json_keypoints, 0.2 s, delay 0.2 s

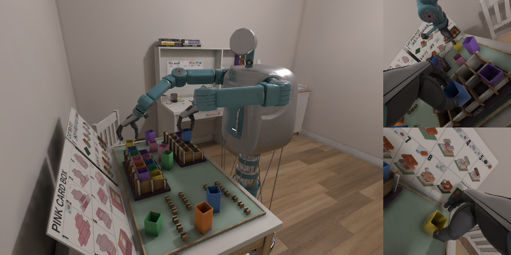R 689 -150 91, 0 0 -100, 100 -8 0, 62, tips 15 8 125, 24 85 126, 7 85 126. L 379 -66 143, -1 4 -100, -99 -16 0, 40, tips 15 -18 124, 24 -73 125, 7 -72 125. Base. Camera 651 943 564, -27 -89 -37, -96 28 2
{"right": {"points": [688.4, -150.6, 210.6, 647.6, -147.0, 90.5, 729.6, -153.7, 90.6], "thumb": [14.9, 7.9, 124.6], "index": [24.0, 85.2, 125.5], "middle": [6.8, 85.1, 125.6]}, "left": {"points": [380.0, -70.9, 263.1, 350.0, -70.2, 143.2, 408.8, -60.9, 143.3], "thumb": [15.2, -17.9, 124.4], "index": [24.3, -72.7, 125.2], "middle": [7.0, -72.2, 125.3]}, "base": [0.0, 0.0, 0.000]}

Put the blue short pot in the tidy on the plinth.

{"right": {"points": [688.4, -150.6, 210.7, 647.3, -146.9, 90.6, 729.9, -153.7, 90.8], "thumb": [15.1, 8.2, 124.5], "index": [24.0, 85.0, 125.5], "middle": [6.8, 85.3, 125.7]}, "left": {"points": [380.1, -71.1, 237.4, 357.6, -69.1, 117.4, 401.7, -62.2, 117.6], "thumb": [15.3, -26.1, 123.4], "index": [23.9, -69.0, 124.5], "middle": [6.7, -67.5, 124.1]}, "base": [0.0, -0.1, 0.000]}
